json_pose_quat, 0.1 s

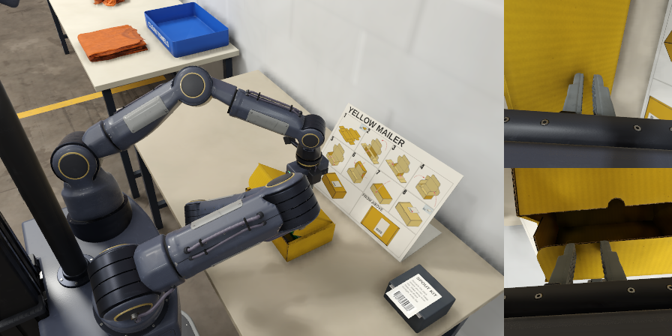R 473 -44 134, 90 -1 -43, 2 100 0, 30. L 598 -37 144, 1 0 -100, 100 -2 1, 11. Base. Camera 71 -668 972, 36 65 -67, 87 -49 0
{"right": {"position": [0.473, -0.044, 0.134], "rotation": [0.534, 0.006, 0.845, -0.005], "gripper": 0.030}, "left": {"position": [0.598, -0.037, 0.144], "rotation": [0.002, 0.713, 0.701, 0.003], "gripper": 0.011}, "base": [0.000, 0.000, 0.000]}

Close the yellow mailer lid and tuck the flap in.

{"right": {"position": [0.483, -0.045, 0.132], "rotation": [0.563, 0.006, 0.826, -0.004]}, "left": {"position": [0.595, -0.037, 0.140], "rotation": [-0.001, 0.713, 0.701, -0.001], "gripper": 0.012}}
